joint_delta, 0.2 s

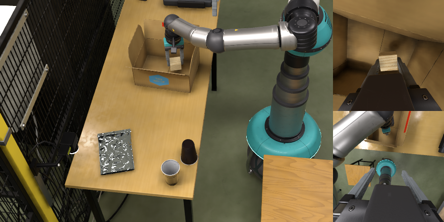R joints 113 22 -82 100 -65 102 -98, 338 -11 363, 0 0 -100, 0 -100 0, 80. L joints 83 8 -104 54 93 -73 -29, 512 20 67, 2 -1 -100, -97 -26 -1, 47. Torso joints 225. Camera 195 1522 1603, 16 -62 -77, -98 -15 -8

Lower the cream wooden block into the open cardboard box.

L466484498463484524486494
